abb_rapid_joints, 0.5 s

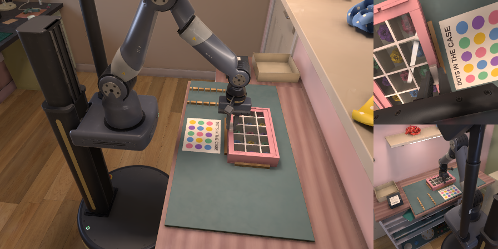R joints 4 35 95 0 50 86, 481 -26 66, 0 1 -100, -100 0 0, 13. Torso joints 500. Base. Camera 391 -794 734, -8 75 -66, 99 10 0
MoveAbsJ [3.7,35.2,95.2,0.4,49.8,86.2], vmax, fine, tool0;
g_MoveTo 13.2;
Set_torso [500.0];
Set_base [0.0,0.0,0.0];

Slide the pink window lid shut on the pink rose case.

MoveAbsJ [3.7,35.1,95.4,0.5,49.1,86.1], vmax, fine, tool0;
g_MoveTo 28.3;
Set_base [0.0,-0.2,0.0];
